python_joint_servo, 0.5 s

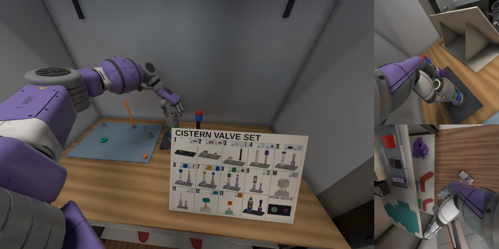R joints -21 30 -10 103 -100 42 -117, 140 -107 677, 11 99 -13, 17 -14 -97, 96, tips 15 -12 123, 21 106 124, 4 106 125, -13 107 122. L joints 122 65 -104 64 132 -73 -77, 531 402 1005, 1 0 -100, -38 92 -1, 42, tips 15 -17 124, 23 -74 125, 6 -73 125, -10 -42 56. Torso joints 445. Base. Head 35 37. Camera 152 50 1342, 65 45 -61, 57 -82 0
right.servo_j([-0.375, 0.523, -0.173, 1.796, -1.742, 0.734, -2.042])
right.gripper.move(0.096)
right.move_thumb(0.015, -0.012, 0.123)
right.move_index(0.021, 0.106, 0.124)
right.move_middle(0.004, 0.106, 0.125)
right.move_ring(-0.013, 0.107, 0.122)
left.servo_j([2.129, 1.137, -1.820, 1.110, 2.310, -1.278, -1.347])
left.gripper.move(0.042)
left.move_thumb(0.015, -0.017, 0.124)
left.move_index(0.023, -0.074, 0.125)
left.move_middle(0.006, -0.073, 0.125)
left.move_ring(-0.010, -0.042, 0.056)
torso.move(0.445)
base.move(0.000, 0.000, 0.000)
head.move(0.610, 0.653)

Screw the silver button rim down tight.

right.servo_j([-0.376, 0.522, -0.173, 1.797, -1.742, 0.733, -2.043])
left.servo_j([2.143, 1.187, -1.825, 1.199, 2.268, -1.188, -1.213])
left.gripper.move(0.047)
left.move_thumb(0.015, -0.013, 0.124)
left.move_index(0.023, -0.076, 0.126)
left.move_middle(0.006, -0.076, 0.125)
left.move_ring(-0.010, -0.041, 0.056)
